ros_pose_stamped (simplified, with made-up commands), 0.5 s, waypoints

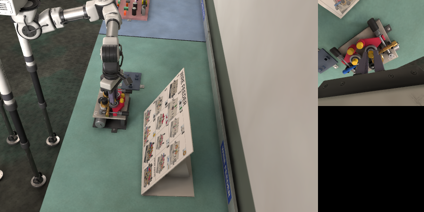R 660 -299 113, 2 -1 -100, -34 -94 0, 15. Base. Camera 832 -1269 1016, 2 72 -69, 100 4 7
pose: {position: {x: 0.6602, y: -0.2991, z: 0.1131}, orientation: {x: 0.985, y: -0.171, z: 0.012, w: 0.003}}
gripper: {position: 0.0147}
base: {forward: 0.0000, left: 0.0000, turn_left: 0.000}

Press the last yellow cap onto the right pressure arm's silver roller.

pose: {position: {x: 0.6603, y: -0.2989, z: 0.0997}, orientation: {x: 0.985, y: -0.171, z: 0.012, w: 0.003}}
gripper: {position: 0.0000}
